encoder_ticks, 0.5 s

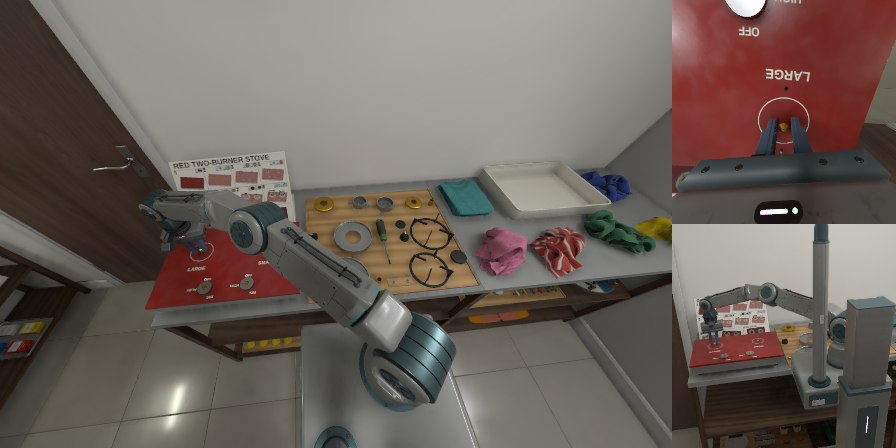R joints -46 73 31 39 -31 74 -125, 466 583 93, 0 -1 -100, -18 98 -1, 20. Torso joints 553. Base. Camera 0 144 758, 63 -6 -78, -9 -100 0
1529,2873,2403,2497,1691,2891,630,20,553,0,0,2048

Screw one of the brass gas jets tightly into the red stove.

1546,2882,2462,2499,1633,2900,175,20,553,0,0,2048
